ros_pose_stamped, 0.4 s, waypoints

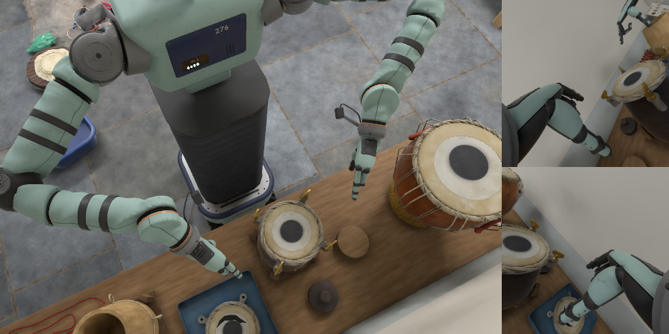R 512 -164 1061, 10 23 -97, 94 29 16, 60, tips 13 -10 103, 13 87 104, 6 36 62. L 479 189 1061, 34 -27 -90, -74 51 -44, 60, tips 12 11 103, 13 -89 104, 5 -36 62. Base. Camera 613 -148 1851, -33 15 -93, 44 90 0
right_pose: {position: {x: 0.5123, y: -0.1644, z: 1.0612}, orientation: {x: -0.584, y: -0.802, z: -0.124, w: 0.029}}
right_gripper: {position: 0.0596}
right_thumb: {thumb_x: 0.0129, thumb_y: -0.0104, thumb_z: 0.1032}
right_index: {index_x: 0.0128, index_y: 0.0871, index_z: 0.1045}
right_middle: {middle_x: 0.0056, middle_y: 0.0364, middle_z: 0.0623}
left_pose: {position: {x: 0.4787, y: 0.1894, z: 1.0608}, orientation: {x: -0.448, y: 0.865, z: -0.204, w: 0.092}}
left_gripper: {position: 0.0605}
left_thumb: {thumb_x: 0.0125, thumb_y: 0.0105, thumb_z: 0.1031}
left_index: {index_x: 0.0128, index_y: -0.0889, index_z: 0.1038}
left_middle: {middle_x: 0.0052, middle_y: -0.0362, middle_z: 0.0622}
base: {forward: 0.0000, left: 0.0000, turn_left: 0.000}

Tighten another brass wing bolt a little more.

right_pose: {position: {x: 0.4838, y: -0.1871, z: 1.0622}, orientation: {x: -0.565, y: -0.803, z: -0.157, w: -0.105}}
right_gripper: {position: 0.0602}
right_thumb: {thumb_x: 0.0131, thumb_y: -0.0112, thumb_z: 0.1033}
right_index: {index_x: 0.0128, index_y: 0.0889, index_z: 0.1043}
right_middle: {middle_x: 0.0056, middle_y: 0.0365, middle_z: 0.0624}
left_pose: {position: {x: 0.4852, y: 0.2115, z: 1.0616}, orientation: {x: -0.557, y: 0.808, z: -0.159, w: 0.107}}
left_gripper: {position: 0.0604}
left_thumb: {thumb_x: 0.0125, thumb_y: 0.0108, thumb_z: 0.1037}
left_index: {index_x: 0.0121, index_y: -0.0893, index_z: 0.1037}
left_middle: {middle_x: 0.0052, middle_y: -0.0355, middle_z: 0.0618}
base: {forward: -0.0001, left: 0.0000, turn_left: 0.000}
